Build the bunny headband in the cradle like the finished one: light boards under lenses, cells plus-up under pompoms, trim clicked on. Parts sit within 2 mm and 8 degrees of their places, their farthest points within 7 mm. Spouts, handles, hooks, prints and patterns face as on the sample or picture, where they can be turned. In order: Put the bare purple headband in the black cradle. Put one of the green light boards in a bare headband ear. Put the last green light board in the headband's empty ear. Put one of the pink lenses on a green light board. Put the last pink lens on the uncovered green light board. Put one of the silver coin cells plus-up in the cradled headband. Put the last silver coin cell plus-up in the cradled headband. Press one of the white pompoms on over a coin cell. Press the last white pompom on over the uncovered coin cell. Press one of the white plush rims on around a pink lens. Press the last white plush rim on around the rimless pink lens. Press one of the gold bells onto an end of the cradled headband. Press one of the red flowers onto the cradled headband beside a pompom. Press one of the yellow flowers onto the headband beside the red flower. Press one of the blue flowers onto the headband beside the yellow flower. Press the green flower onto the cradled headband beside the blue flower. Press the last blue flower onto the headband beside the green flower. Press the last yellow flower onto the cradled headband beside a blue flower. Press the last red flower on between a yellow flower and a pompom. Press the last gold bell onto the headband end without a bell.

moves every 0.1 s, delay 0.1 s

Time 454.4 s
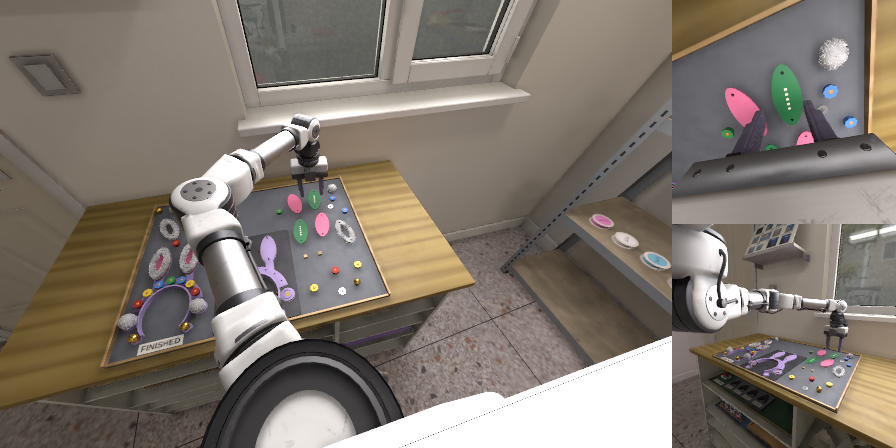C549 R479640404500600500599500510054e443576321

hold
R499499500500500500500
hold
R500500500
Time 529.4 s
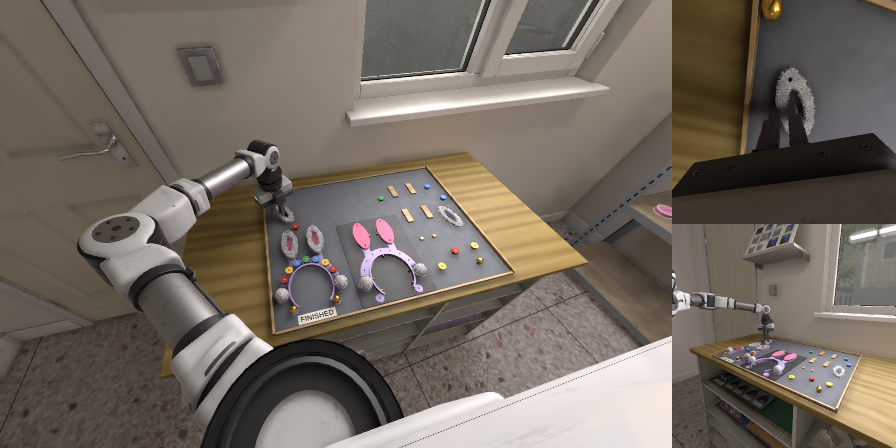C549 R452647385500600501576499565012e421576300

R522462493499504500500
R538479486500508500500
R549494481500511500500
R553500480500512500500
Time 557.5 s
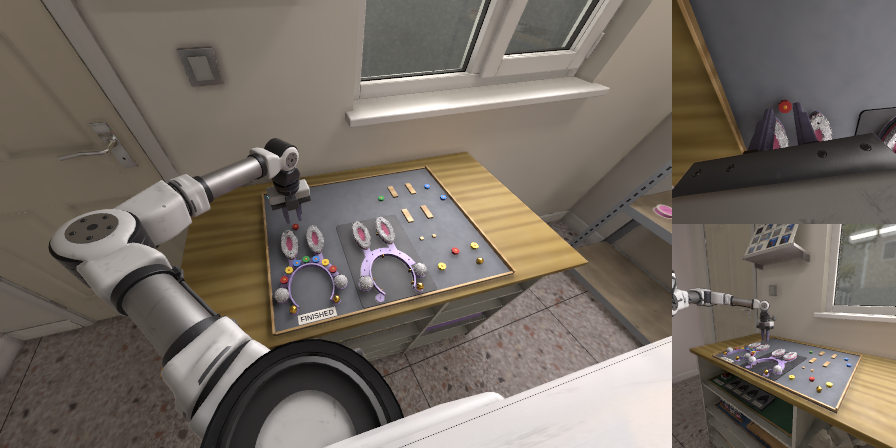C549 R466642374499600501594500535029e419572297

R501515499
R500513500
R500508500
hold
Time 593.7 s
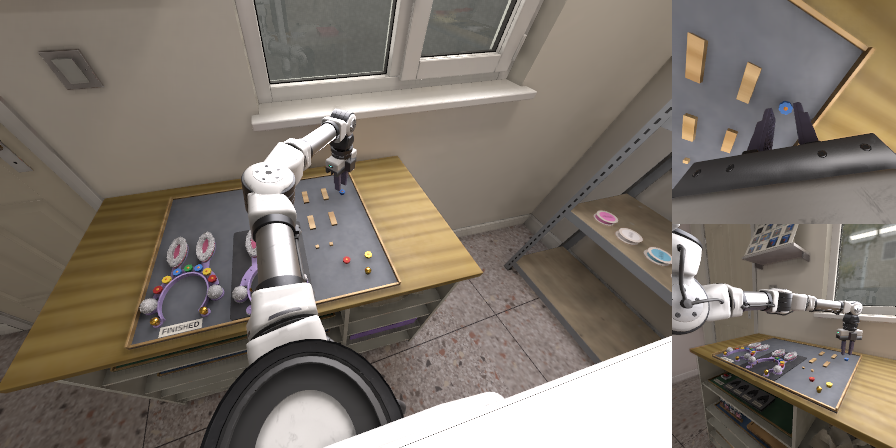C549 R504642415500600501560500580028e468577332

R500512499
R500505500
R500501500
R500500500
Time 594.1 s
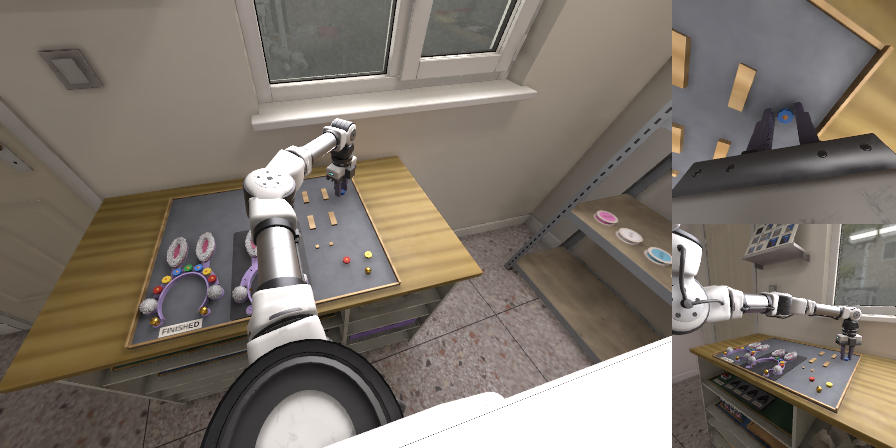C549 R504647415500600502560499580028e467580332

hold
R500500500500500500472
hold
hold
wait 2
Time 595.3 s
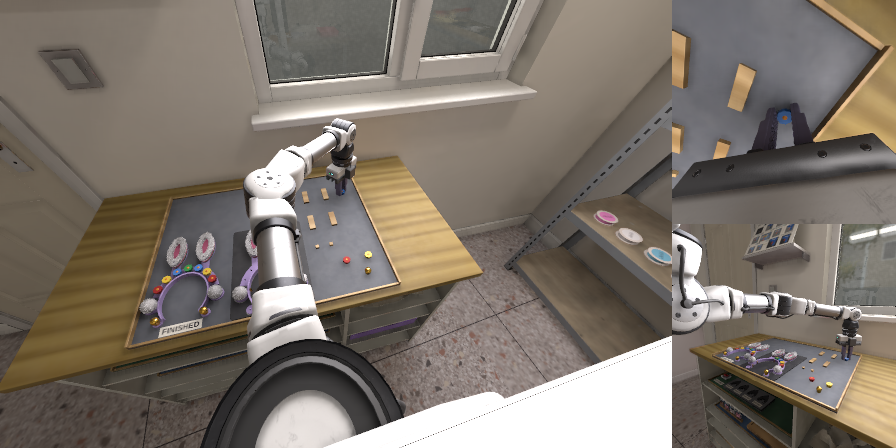C549 R505646415500600502560499580019e467579332

R492466491
R484468481500499499500
R475481469499497499500
R469494461499497500500
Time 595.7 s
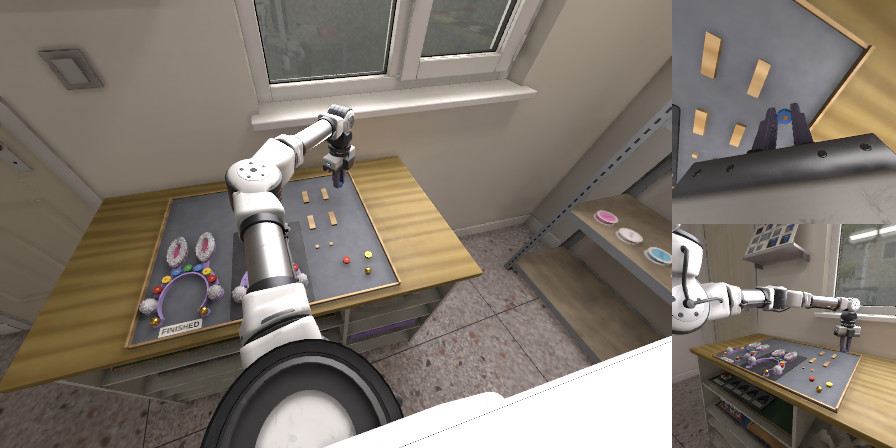C549 R501635411500600502560498580019e460573330

R467500458499497500500
R467500458499497500500
R467500457499497499500
R467499457500497500500
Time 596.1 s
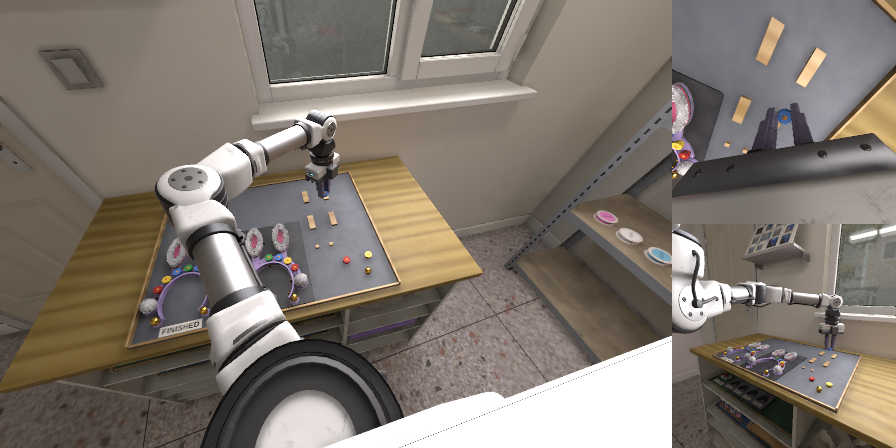C549 R488634395500600501556499583019e440569318

R467499458500497500500
R467499458499497500500
R467500458499497499500
R467500458499497500500
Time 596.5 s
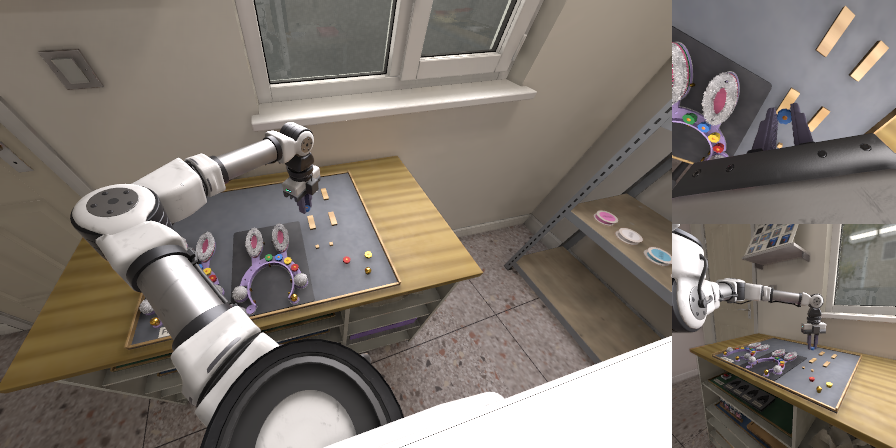C549 R474634377500600501553499585019e424566302

R467500458499497500500
R468500458499497500500
R467500458500497500500
R467502459500497500500
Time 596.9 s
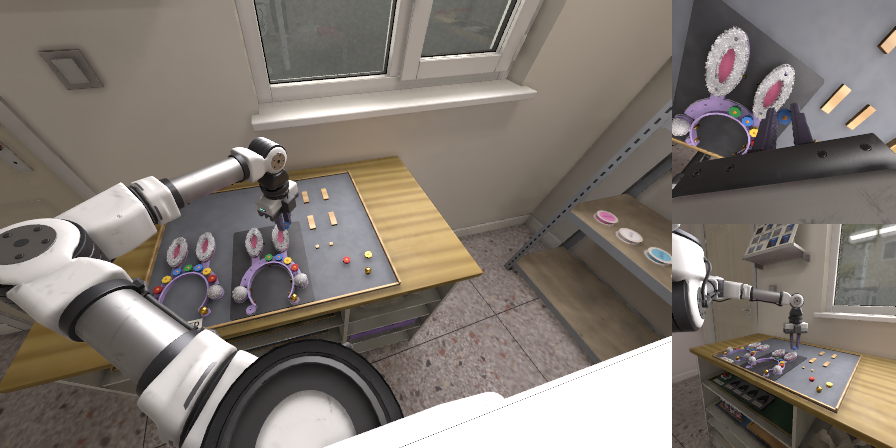C549 R459634358500600500549500587019e410563278

R468507459499497500500
R473511464499497500500
R479513473
R487510484
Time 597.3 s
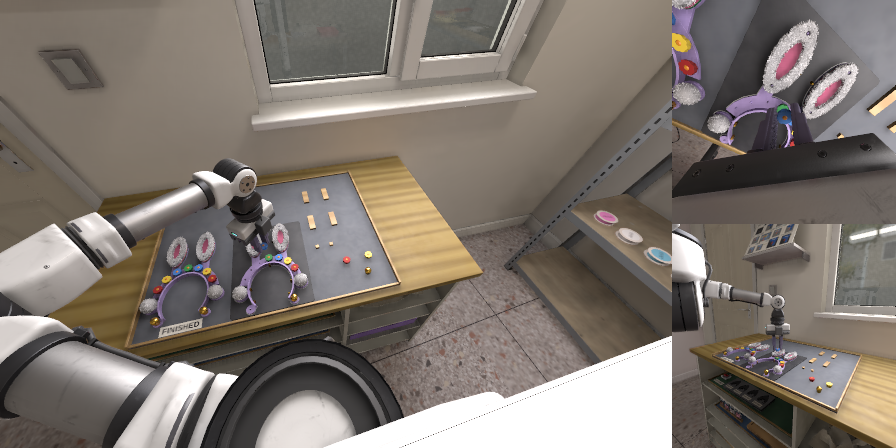C549 R447637343500600500545500589019e406563264

R495505493
hold
hold
R500509501
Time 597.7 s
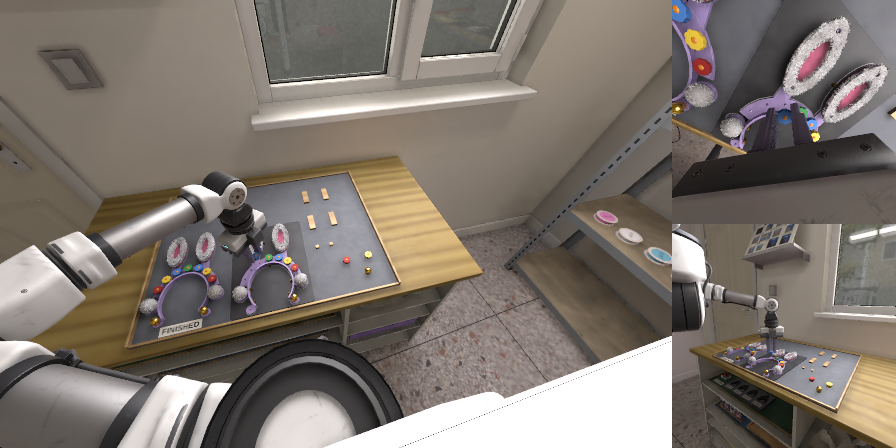C549 R444639339500600500545500589019e405564259

R500518500
R500517500
R500510500
R500506500
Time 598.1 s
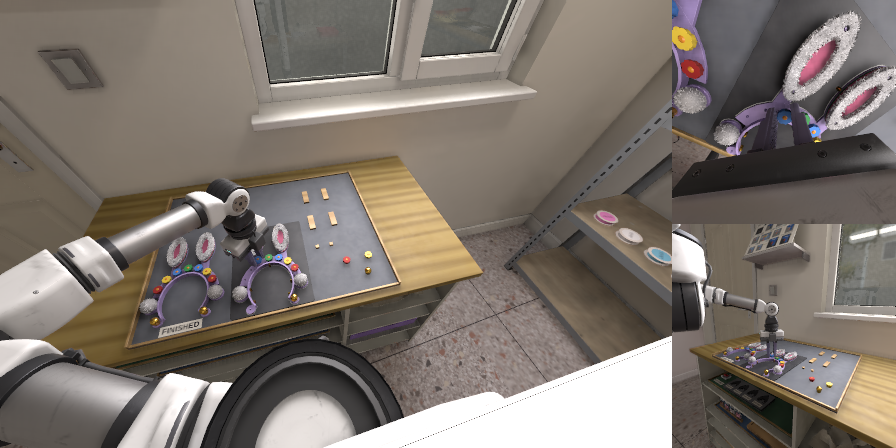C549 R444644339500600500545500589019e405567259

R501505500
R501505500
R500507500
R500510500
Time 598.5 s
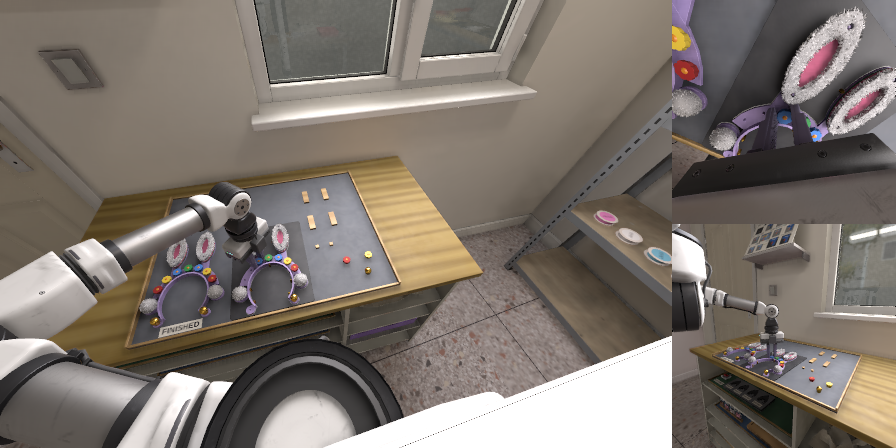C549 R444646339499600500545500589019e405568260

R501512500
hold
R501509500
R500503500
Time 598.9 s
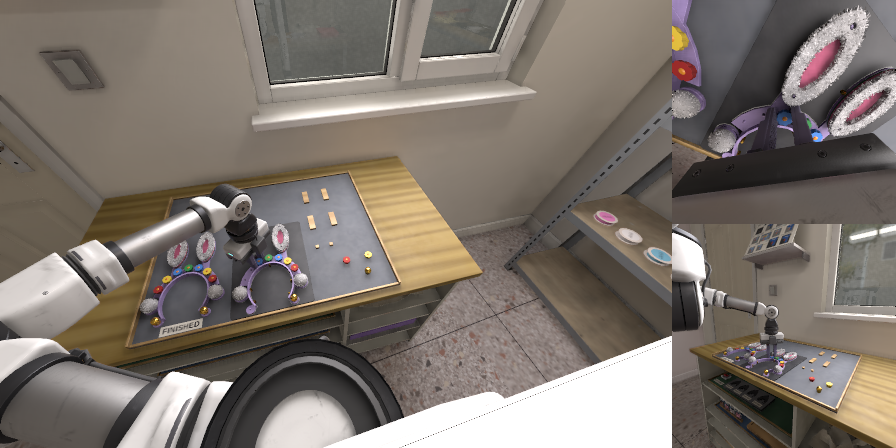C549 R444647339499600500545500589020e405568261

R500498500
R500497500
hold
hold
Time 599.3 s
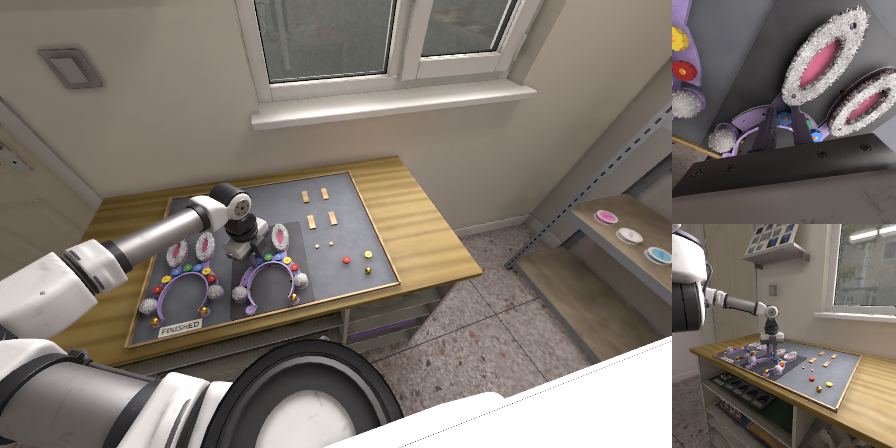C549 R444647339499600500545501589019e405568260

hold
R501499500500500500510
R501499500500500500506
hold
hold
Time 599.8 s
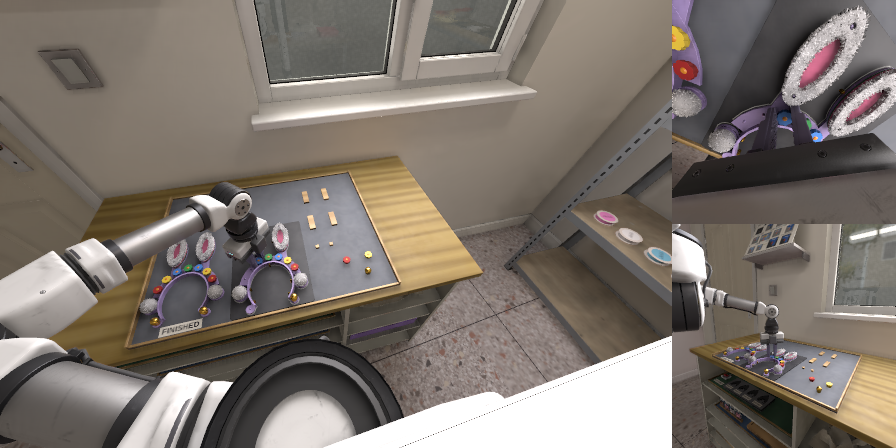C549 R444647339499600500545501589019e405568260

R500498500
R499492500
R501483500500499500500
R512475501500498500500
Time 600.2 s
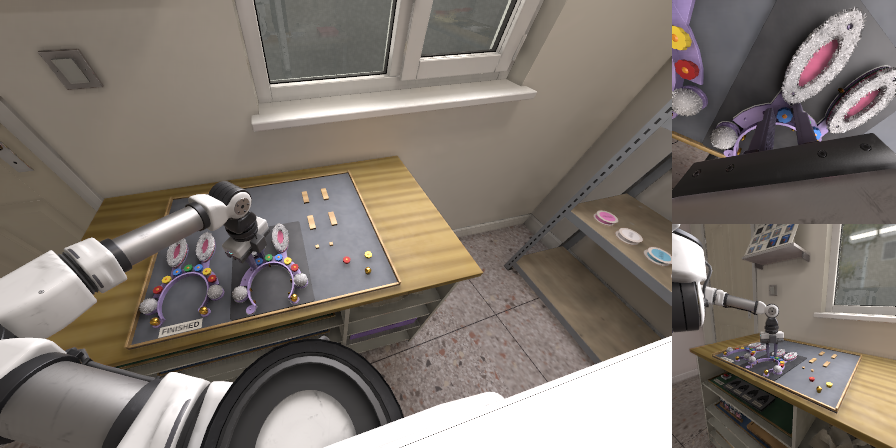C549 R444645339499600500545500589025e405567260

R525473502500497500500
R539481504500496500500
R548493505500496500500
R552499505500495500500
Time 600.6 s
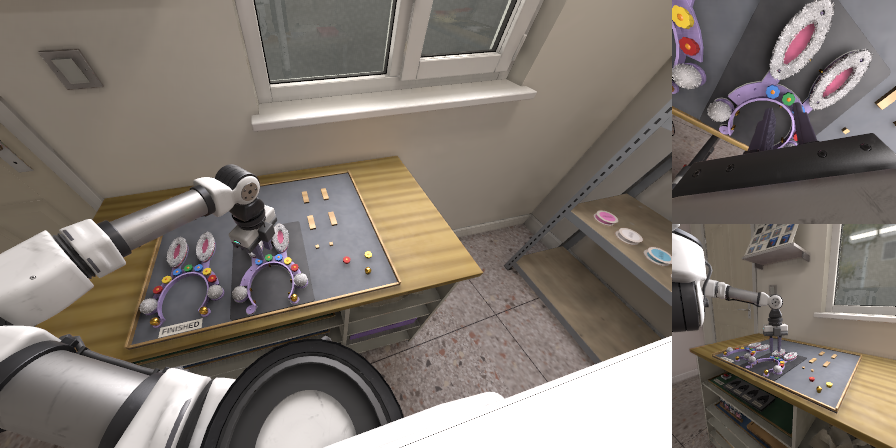C549 R453636340499600500541500591025e407561264

R553500505500495500500
R553500505500495500500
R553500505500495499500
R553500505500495499500
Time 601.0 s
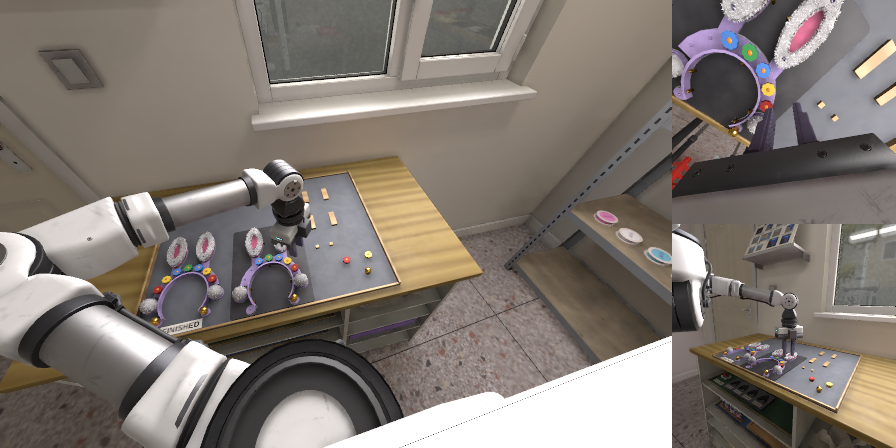C549 R475635342499600500535500594025e412560280

R553500505500495500500
R553500505500495500500
R553501504500494500500
R552505504500494499500
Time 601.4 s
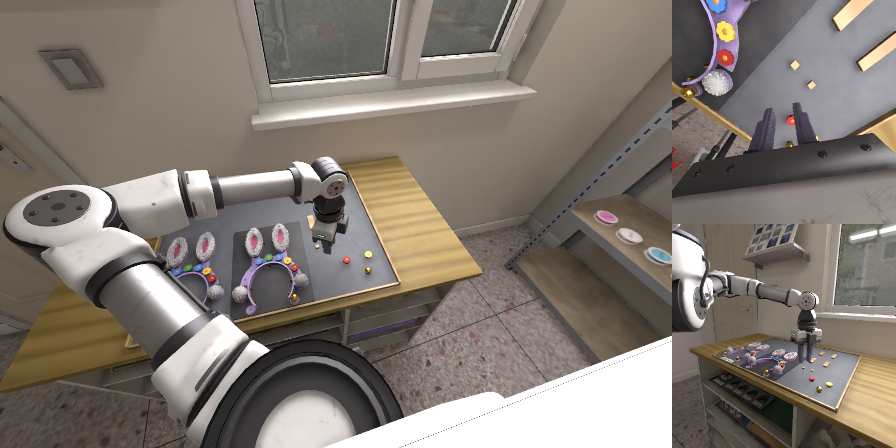C549 R500635344499600500527500596025e425559301

R550509504500495499500
R540512503500497500500
R528512503500498500500
R514508501
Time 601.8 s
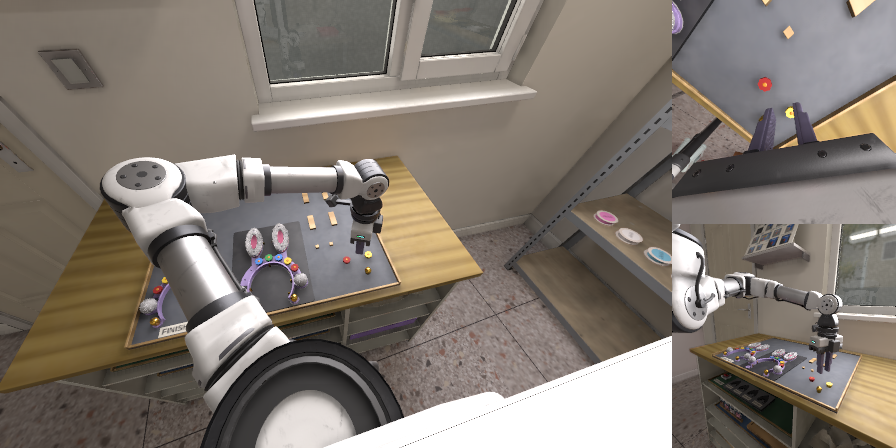C549 R517638345499600500521500598025e435561312

hold
hold
hold
R501510501500498500503
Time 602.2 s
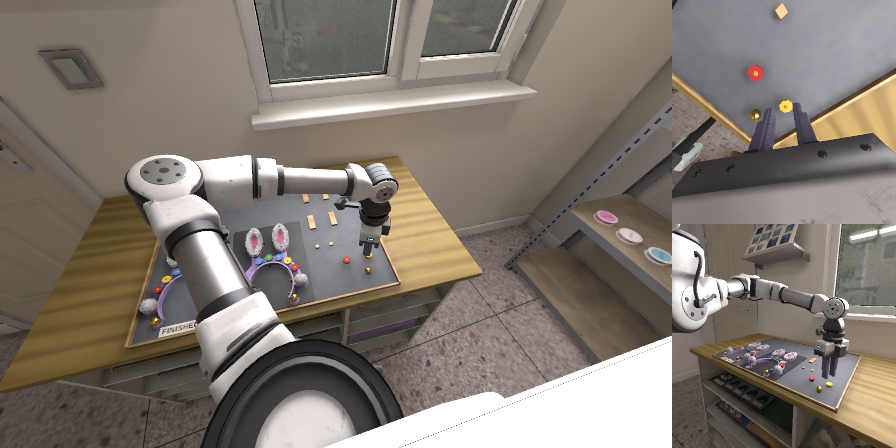C549 R521641345499600500520500598025e438562315

R501520501501497500500
R501522501
R500516500500499500500
R500509500
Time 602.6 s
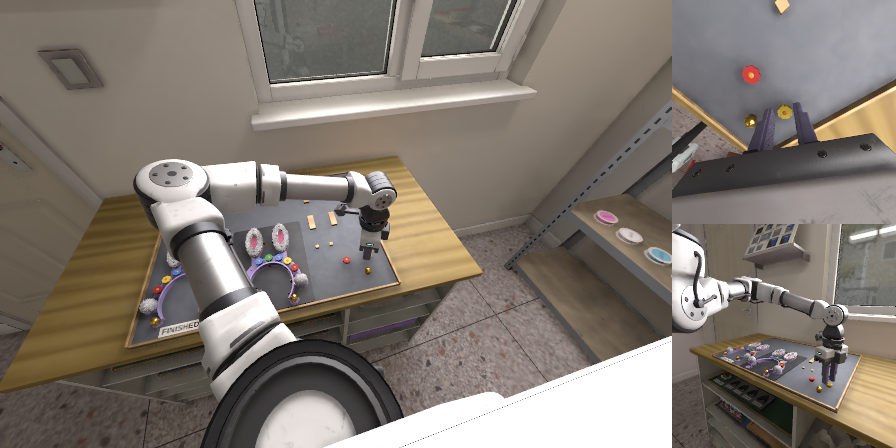C549 R521647346499600500517500599028e439566316

hold
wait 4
R500500500500500500471
hold
hold
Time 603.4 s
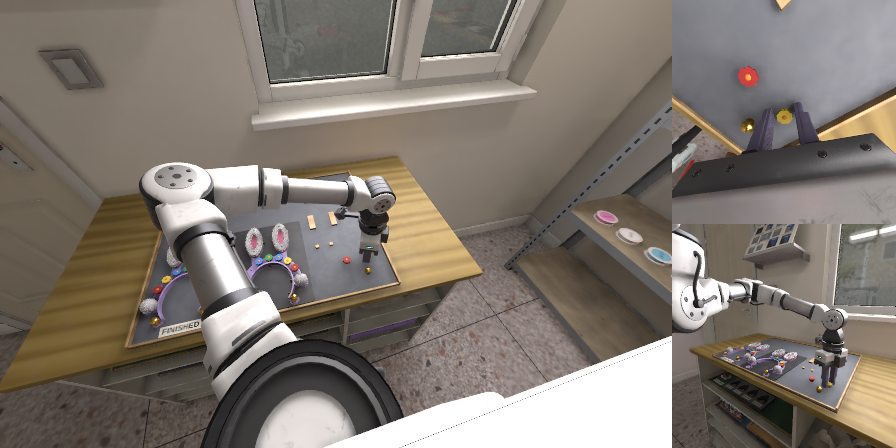C549 R521649346499600500517500599028e439566317

hold
hold
hold
R500496500
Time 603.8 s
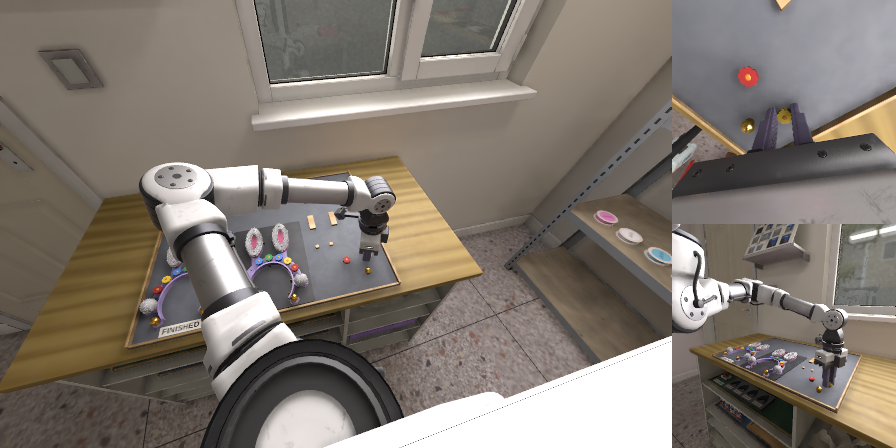C549 R521649346499600500517500599020e439566317

R500488500
R496476499
R489465498e489485487
R477468497500499500500
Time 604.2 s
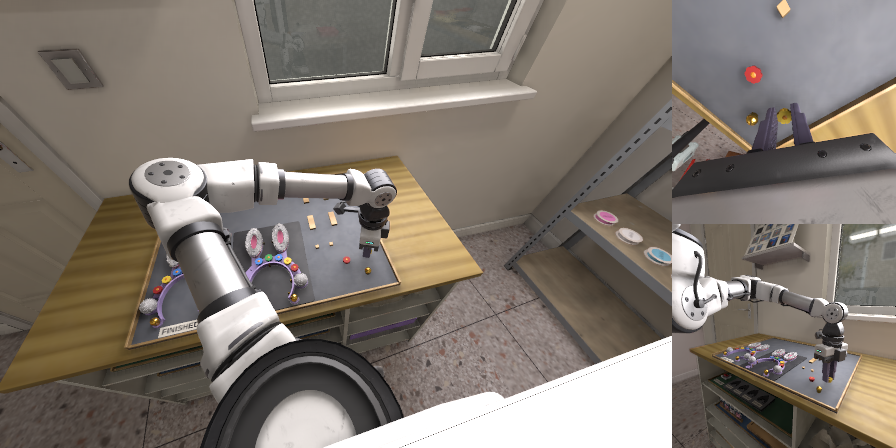C549 R520642345499600500517500599019e438563315

R463483495500498500500
R453496493500498500500
R449500492500498500500
R449500491500498500500
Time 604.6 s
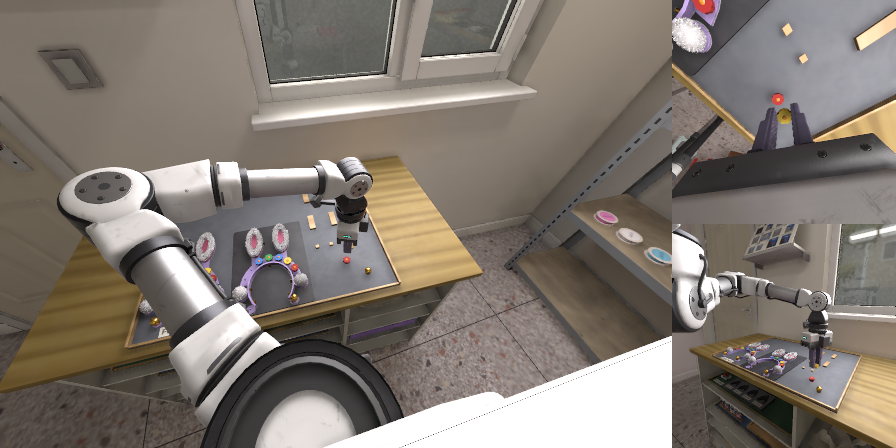C549 R504636343500600501515500599019e427559304

R449500491500497500500
R449500492
R449500492499498500500
R450500492499498501500
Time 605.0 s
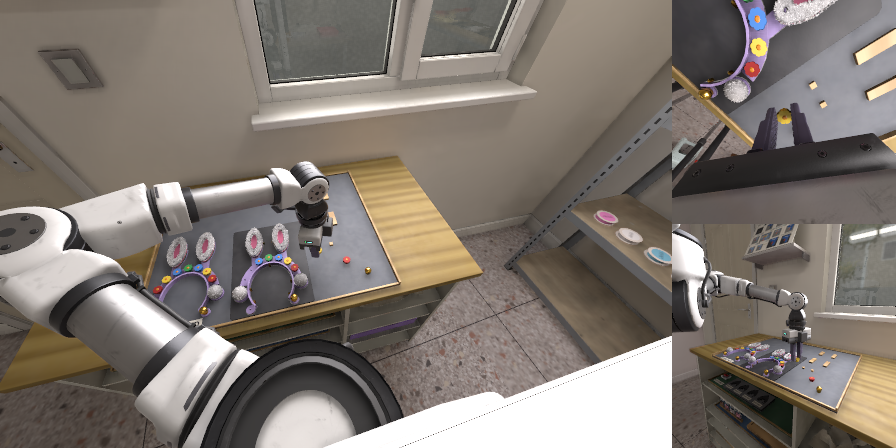C549 R483636340500600501511499599019e415559286

R450500492500497501500
R449500492
R449501492500498500500
R450503492500498500500
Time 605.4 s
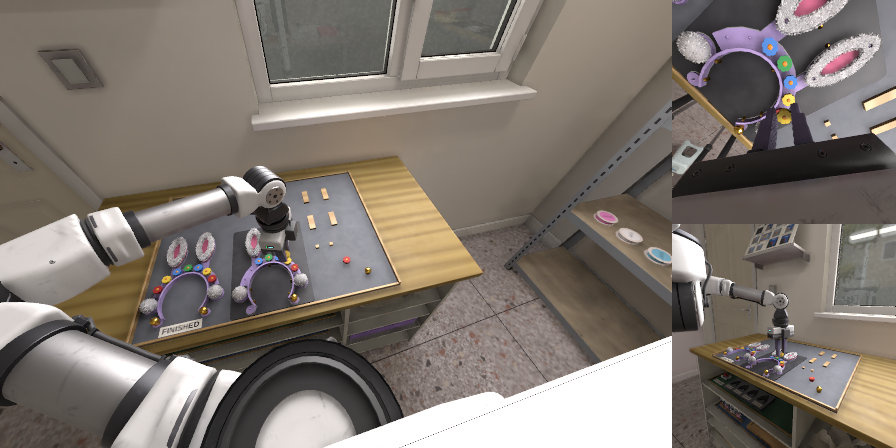C549 R462636336500600500508500600019e408559268

R450506491500497500500
R456508492
R466509494
R479508497500499501500
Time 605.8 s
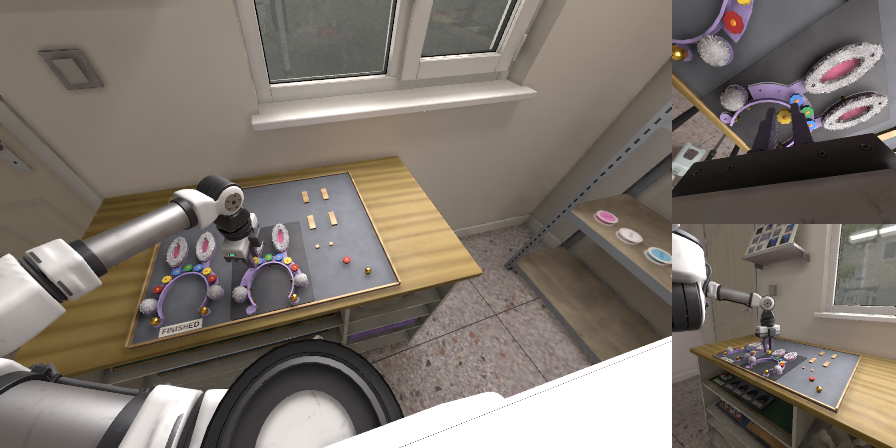C549 R443638333500600500505500600019e405561254

R491504499
hold
hold
hold
R501509500
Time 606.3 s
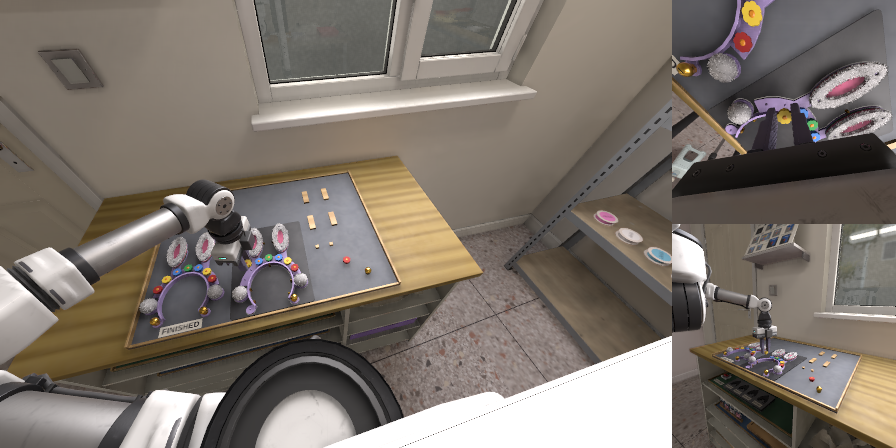C549 R439639333499600500504500600019e405562251

R501517501
R501517501
R500510500
R500506500
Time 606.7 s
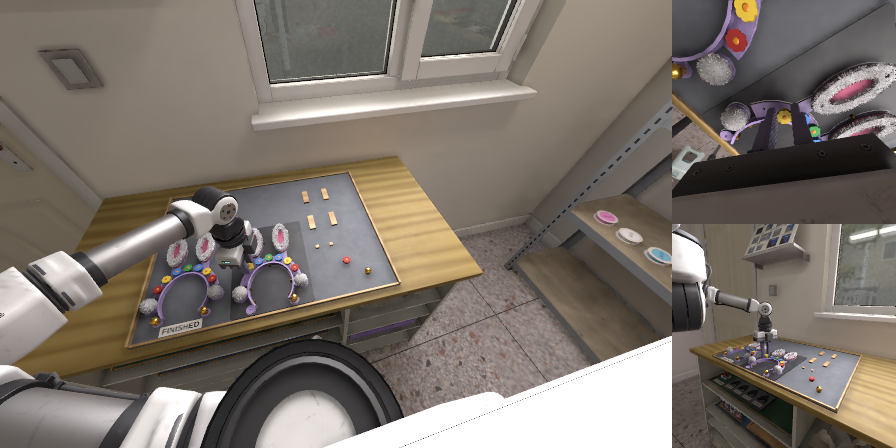C549 R439644333500600500504500600019e404564252

R500505500
R500506500
R500507500
R500510500
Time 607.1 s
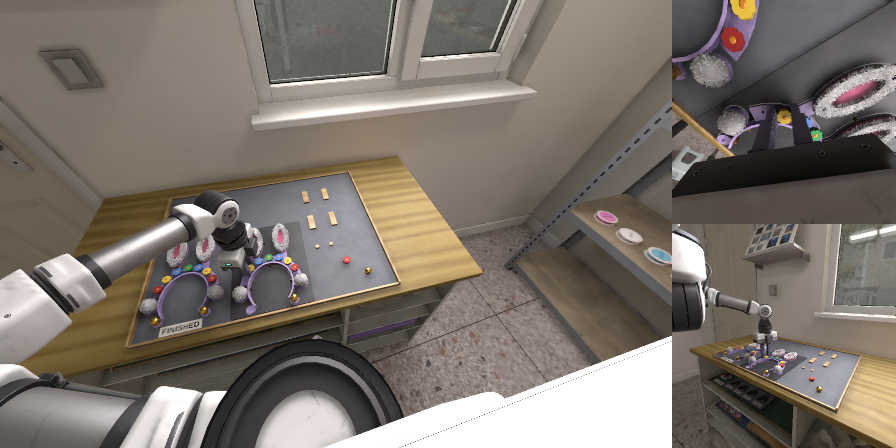C549 R439646333499600501504499600019e404565253

R500513500
hold
R500509500499501500500
R500503500
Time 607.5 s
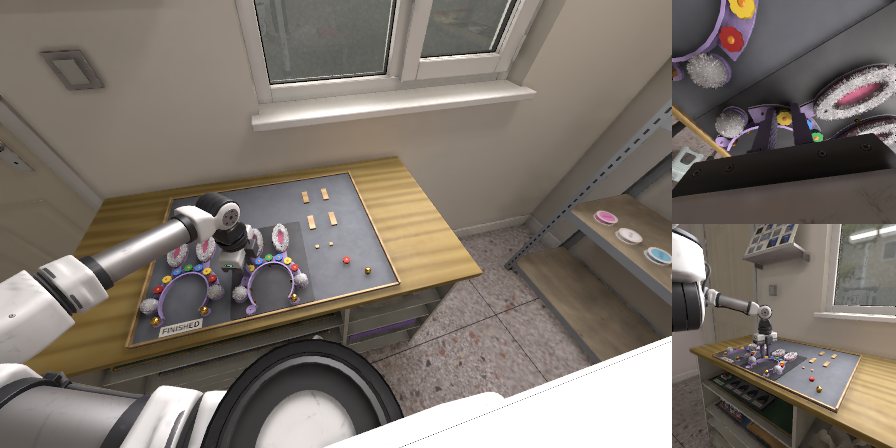C549 R439647333499600500504500600020e404566253

R500498500
R500497500
hold
hold
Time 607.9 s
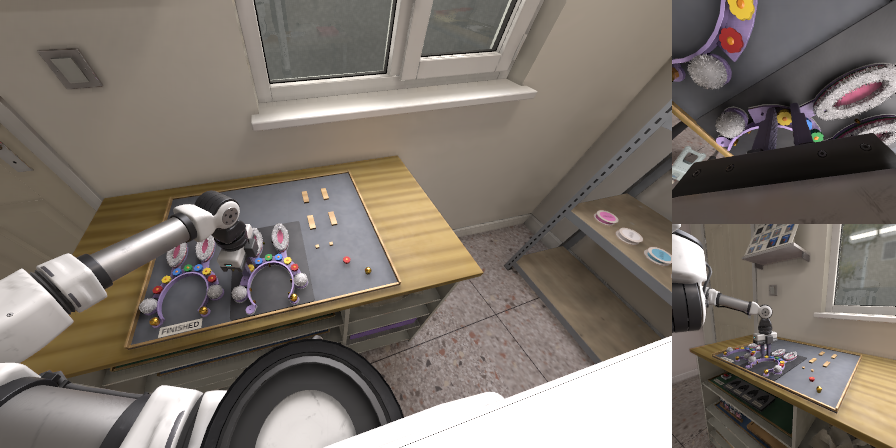C549 R439647333499600500505500600019e404565253

hold
R501499500500500500510
R501499500500500500506
hold
hold
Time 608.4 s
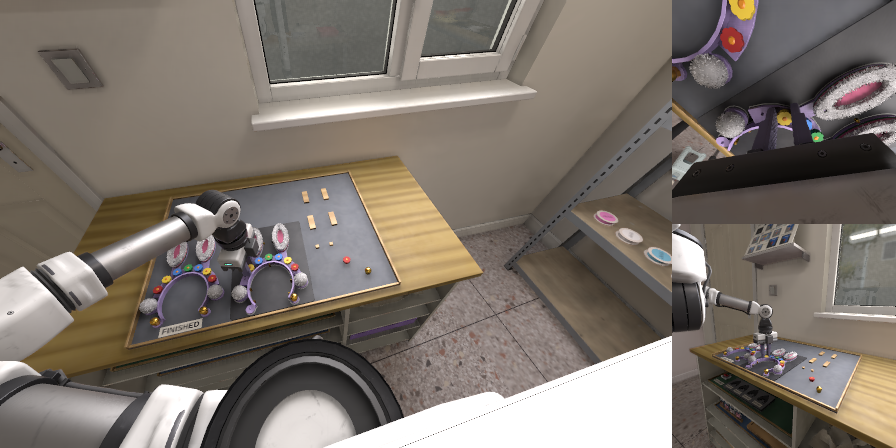C549 R439647333499600499505501600019e404565253

R500499500
R499492500
R501483500
R512475501500498500500
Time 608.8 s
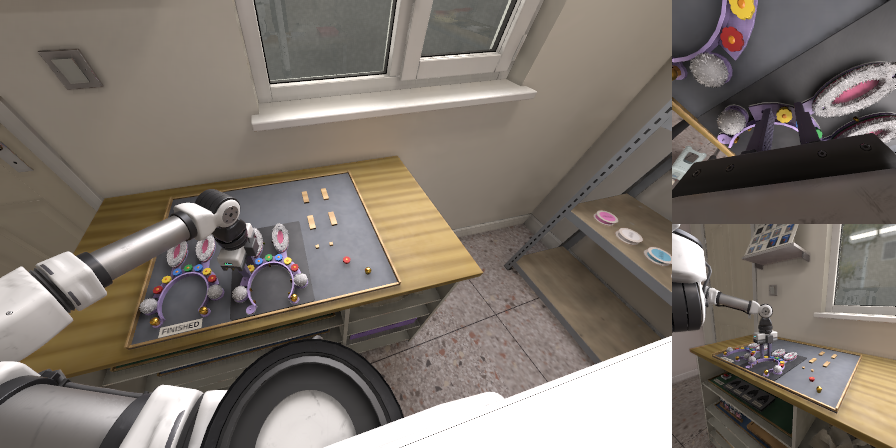C549 R439644333499600500505500600028e405563252

R525473503500496500500
R539481505500495500500
R548493506500494500500
R553499507500493499500
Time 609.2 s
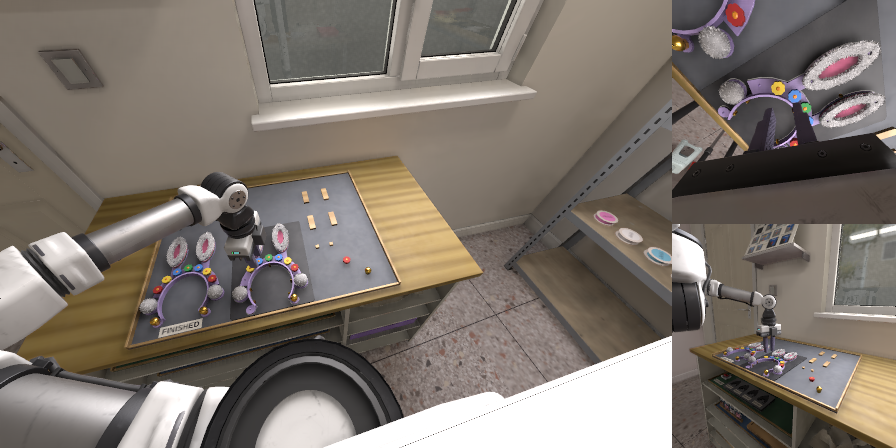C549 R448636334499600500500500600025e406559256

R553500507500493499500
R553500506500493500500e511500541
R553500506500493500500
R553500507500493500500
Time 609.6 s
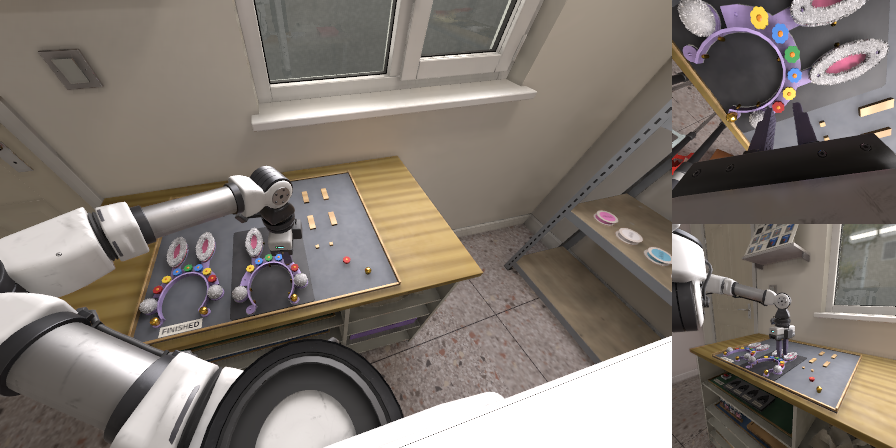C549 R470635336499600500490500600025e410557272

R553501507500493500500
R552505506500493500500
R550509506500493499500
R540512505500494499500
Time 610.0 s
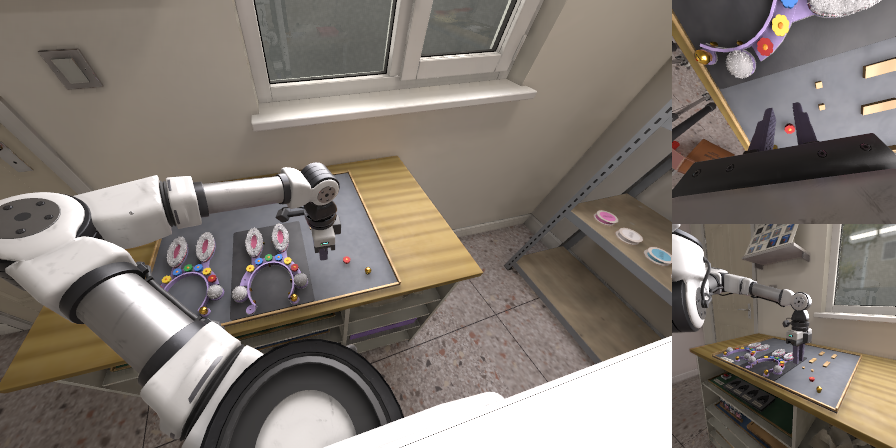C549 R495637339499600500479500598025e421558296

R528511503500496500500
R514507501
hold
hold
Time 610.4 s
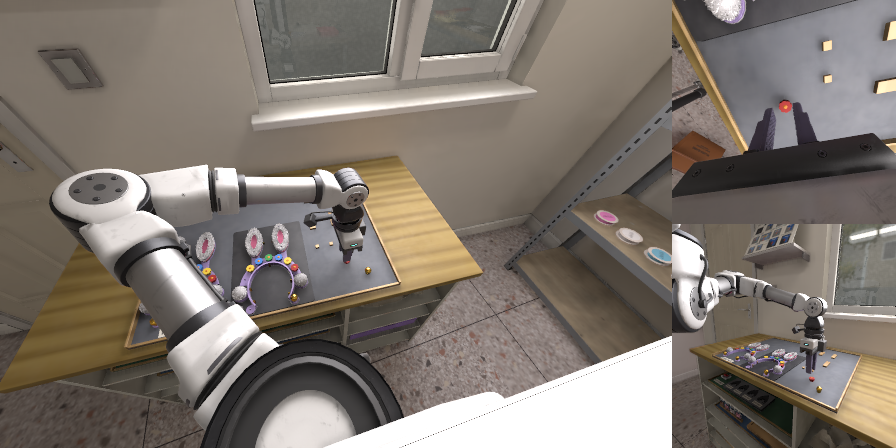C549 R505640340499600500474500597025e426559303

R500500500
R500502500500500499503
R501511500500499499500
R501520500500497500500
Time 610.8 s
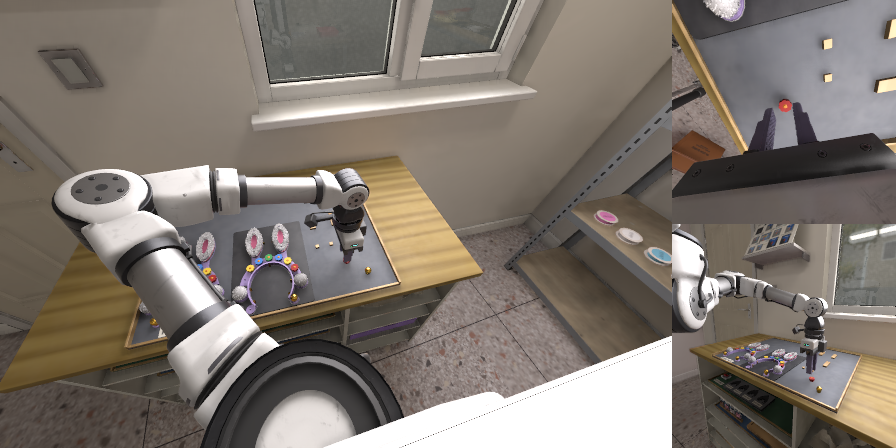C549 R505641340499600500474500597025e426559303

R501521501
R500516500
R500509500
hold
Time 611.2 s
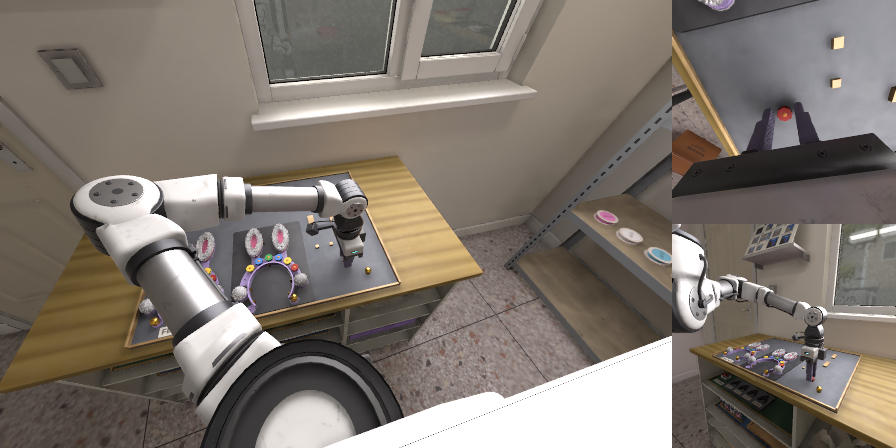C549 R505648340499600500472500596028e427563305

hold
hold
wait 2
R500500500501500500472
hold
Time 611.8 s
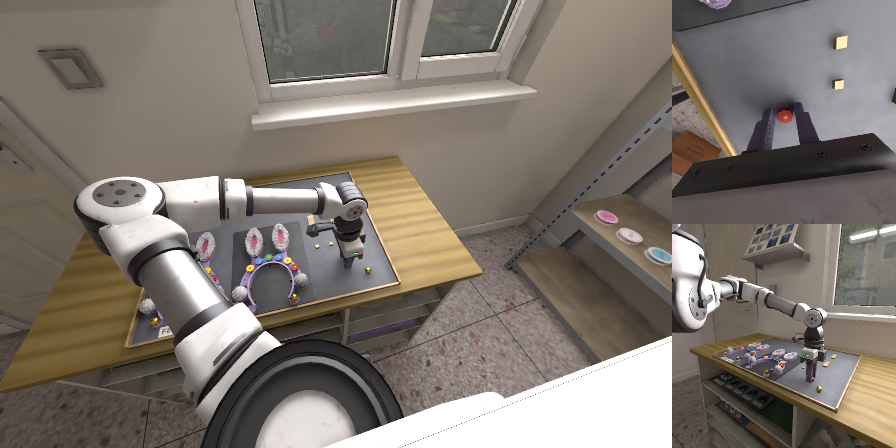C549 R505649341499600500472500596028e427564305

R499500500500500500500
hold
R500500500
hold
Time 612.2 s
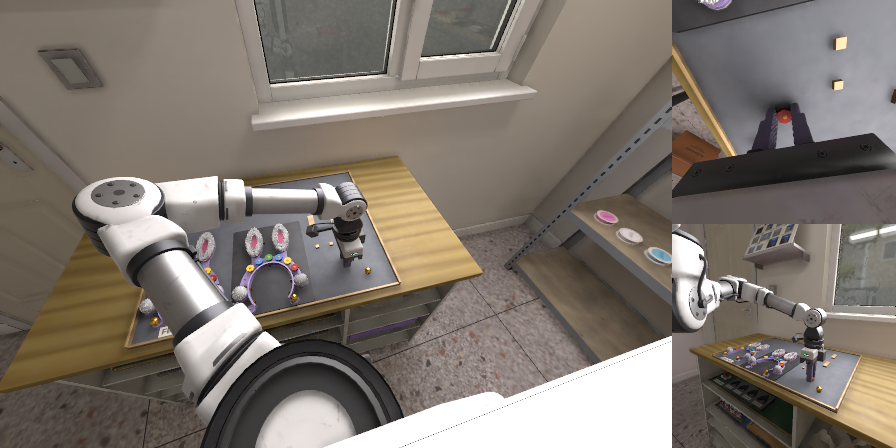C549 R505649341499600500472500596020e427564305

R500495500
R500486500
R494475499
R485466497
R470470494
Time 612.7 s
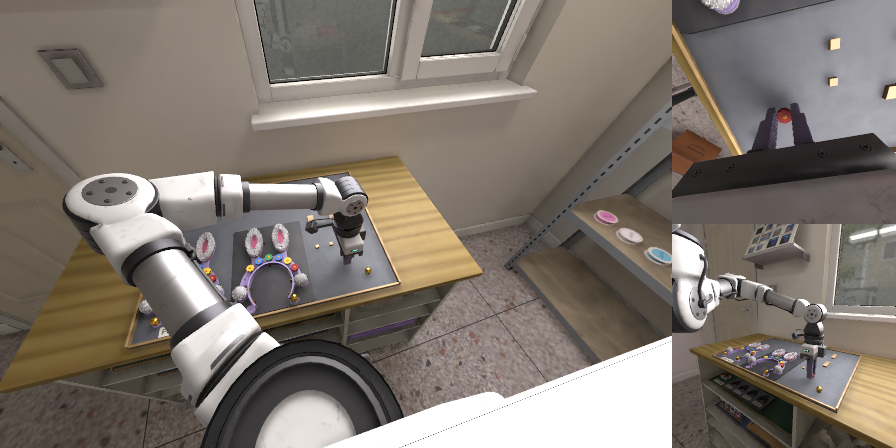C549 R505643340499600500472500596019e426560303

R456484490
R447496488
R444500487500501500500
R444500487
